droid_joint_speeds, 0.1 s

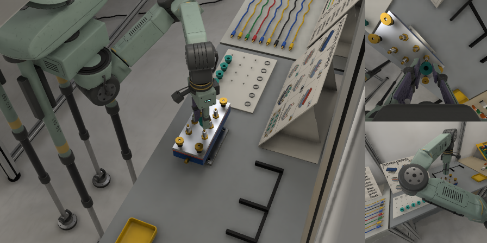R joints -71 115 66 115 57 99 76, 601 29 1016, 0 0 -100, 79 -62 0, 27. Torso joints 605. Base. Camera 1073 -720 2029, -39 53 -75, 85 52 -8

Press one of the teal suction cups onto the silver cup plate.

[0.03, -0.01, 0.04, 0.02, 0.03, -0.03, -0.02, 0.84, 0.000, 0.000, 0.000, 0.00]
